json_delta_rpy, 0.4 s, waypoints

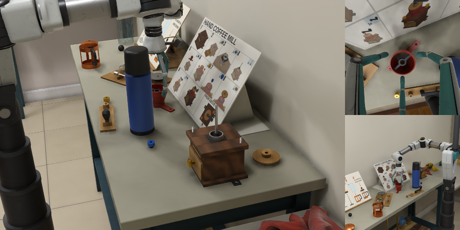R 538 23 67, 0 0 -100, -86 -51 0, 94, tips 0 -53 200, 46 27 200, -46 27 199. Base. Camera -61 -1370 733, 38 80 -46, 89 -45 -4

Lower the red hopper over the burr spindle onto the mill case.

{"arm": {"position": {"x": -0.1, "y": 0.1, "z": -0.2}, "grip": 0.48, "thumb": {"thumb_x": 0.0, "thumb_y": 5.0, "thumb_z": 0.0}, "index": {"index_x": -4.0, "index_y": -2.0, "index_z": 0.0}, "middle": {"middle_x": 4.0, "middle_y": -3.0, "middle_z": 0.0}}, "base": {"forward": 0.0, "left": -0.1, "turn_left": 0.0}}
